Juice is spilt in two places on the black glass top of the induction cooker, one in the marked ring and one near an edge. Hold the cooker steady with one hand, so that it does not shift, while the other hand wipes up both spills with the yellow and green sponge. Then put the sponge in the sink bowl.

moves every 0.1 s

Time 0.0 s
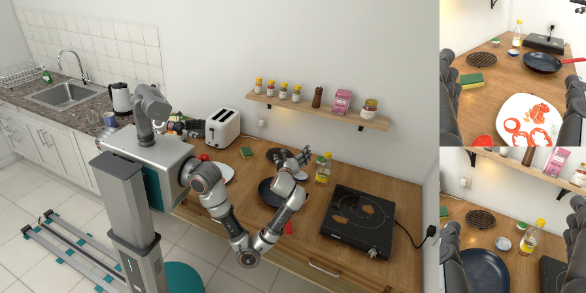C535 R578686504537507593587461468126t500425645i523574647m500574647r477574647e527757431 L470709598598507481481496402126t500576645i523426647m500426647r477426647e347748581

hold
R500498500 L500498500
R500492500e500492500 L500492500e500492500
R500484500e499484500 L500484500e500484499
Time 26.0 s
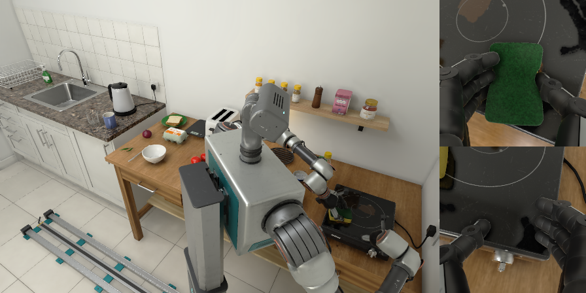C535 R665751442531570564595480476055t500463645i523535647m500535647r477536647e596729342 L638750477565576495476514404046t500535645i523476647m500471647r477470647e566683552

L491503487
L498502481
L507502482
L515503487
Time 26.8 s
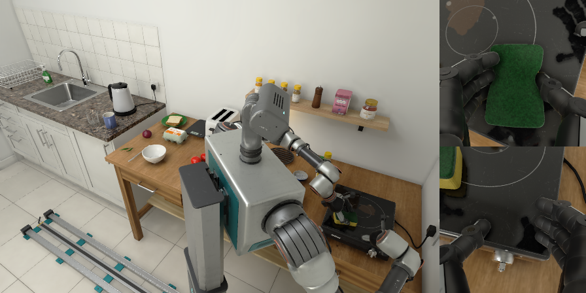C535 R665751442531570564595480476055t500463645i523535647m500535647r477536647e596729342 L644750473565576495476514404047t500535645i523476647m500471647r477470647e570684547

Rt500498501 L497502520
Rr500500501 L489503516
L485503506
L484503496e497501503
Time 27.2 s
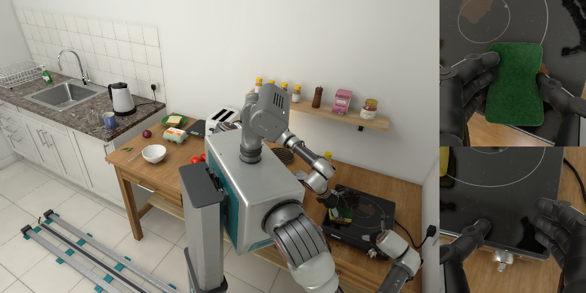C535 R665751442531570564595480476055t500463645i523535647m500535647r477536647e596729342 L639750477565576495476514404047t500535645i523476647m500470647r477470647e565683552

Rr500499500 L488503487
Rr500500499 L496502481
L506502481
L514502485
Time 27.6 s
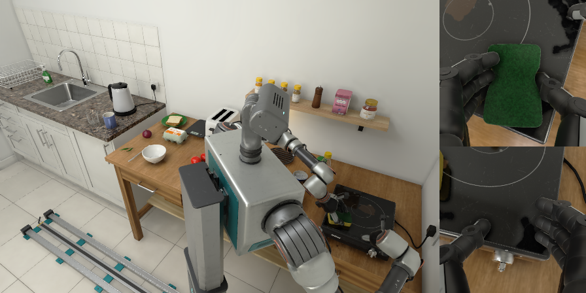C535 R665751442531570564595480476054t500463645i523535647m500535647r477535646e596729342 L638750470565576495476514404047t500535645i523476647m500470647r477469647e568685549

L519502494
L521502504
L516502513
L509501519
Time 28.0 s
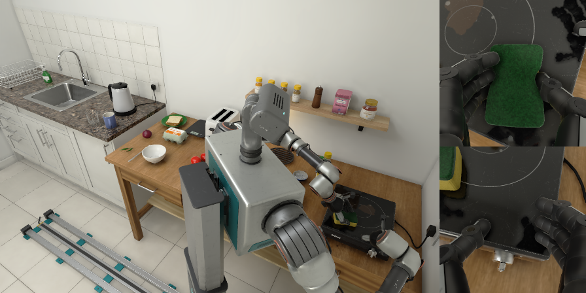C535 R665751442531570564595480476055t500463645i523535647m500535647r477536646e596729342 L644750472565576495476514404046t500535645i523476647m500471647r477470647e570684547

L502495519
R502506500r500500501 L496487515
R501498499 L493476509
R500488497e501498499 L492469505
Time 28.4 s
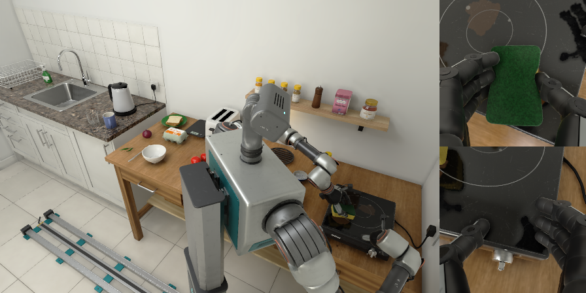C535 R665750442531571563595480476056t500462646i523535647m500535647r477536647e596729342 L641742478565576495476514404046t500535645i523476647m500471647r477470647e567679553

R499479496t500499500 L492469502
R498479496t500501499 L492473501
R499487497 L495485501
hold
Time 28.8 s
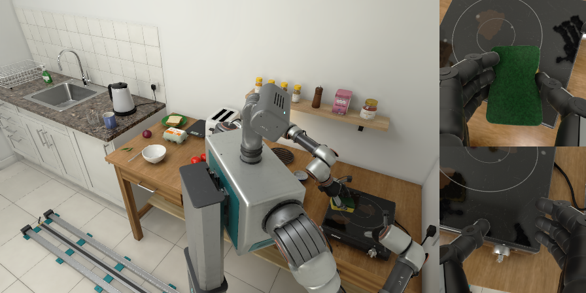C535 R665743440532571563595479476055t500462645i523535647m500535647r477536647e598727341 L639733479565576495476514404046t500535645i523476647m500471647r477470647e566674556

R501500501t500501500 L501500500
hold
hold
hold
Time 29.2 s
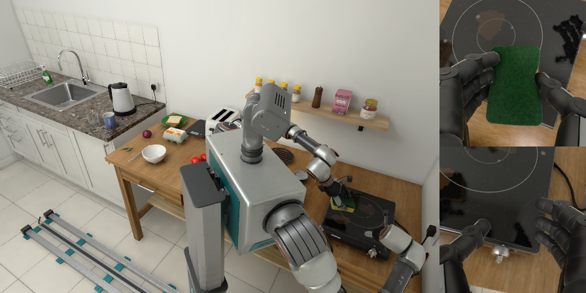C535 R665743441532571563595479476055t500463645i523535647m500535647r477536647e598727341 L639733478565576495476514404046t500535645i523476647m500471647r477470647e566674556

hold
L499500499
hold
hold
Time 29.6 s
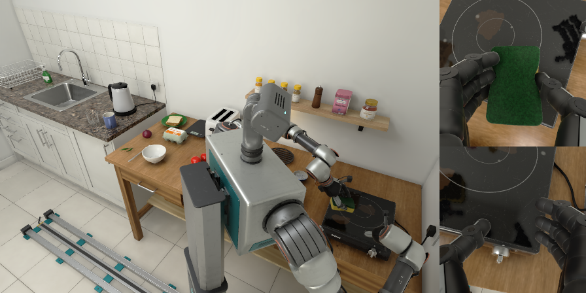C535 R665743441532571563595479476055t500463645i523535647m500535647r477536647e598727341 L639733478565576495476514404046t500535645i523476647m500471647r477470647e566674556

R499498500t500499500i500501500m500501500r500501500 L497497504500499500500
R498494500501501500500t500493500i500507500m500507500r500506500 L493493509500497500500
R497489500502502501500t500488500i500512500m500512500r500512500 L489488516500494500500
R495484499502502501500t500483500i500517500m500517500r500516500 L484483523500491500500e487489514
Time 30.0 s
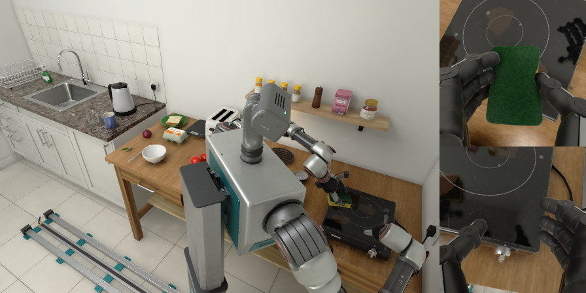C535 R664739440532570564594480474069t500456645i523543647m500543647r477543647e598727340 L635729483565576499482514403046t500535645i523476647m500471647r477470647e563672558

R494478499503503501500t500481500i500519500m500518500r500518500 L480478529500489500500e482485519
R493473500504504502500t500483500i500518500m500518500r500519499 L476475534500488500500e478484519
R492469500504505502500t500482500i500517500m500517500r500515500 L475473536500487500500e476483519
R491466500505505502500t500483500i500513500m500514500r500518499 L475473536500486500500
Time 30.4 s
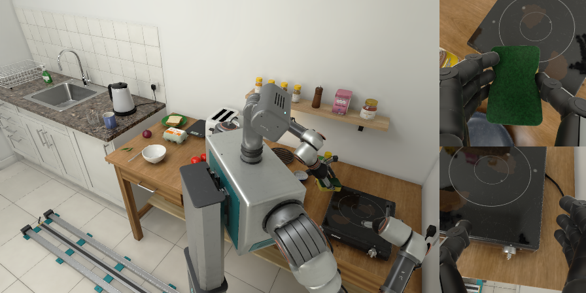C535 R661727440535567566593484467110t500436646i523565647m500564647r477564647e599726340 L625717498565575510500513401046t500535645i523476647m500471647r477470647e554665567

R491465500505505503500t500487500e504499505 L475473536500486501500
R491465499505505503500i500507500m500507500e505498507 L476473536501486501500
R491465499505505502500t500495499r500502500e506497507 L476473536501486501500
R491466499505505502500e508496507 L475473536500486500500
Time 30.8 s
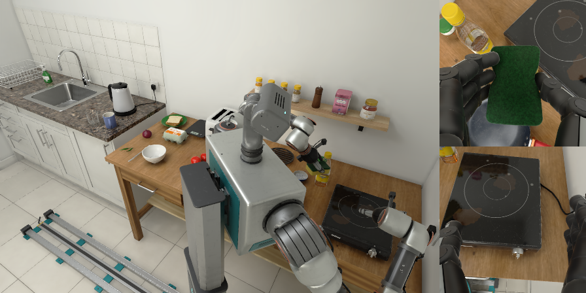C535 R657711440538563568590490458126t500426645i523574647m500574647r477574646e601726342 L614705514561576523520514403046t500535645i523476647m500471647r477470647e542658574

R491465500505505503500i500501500m500501500e510495509 L475473537500486500500
R491465500505504502500e512494510 L475473537501486501500
R491468500504504502500e511494510 L476473537501486501500
R492472500504504502500e511494511 L477473536500487501500
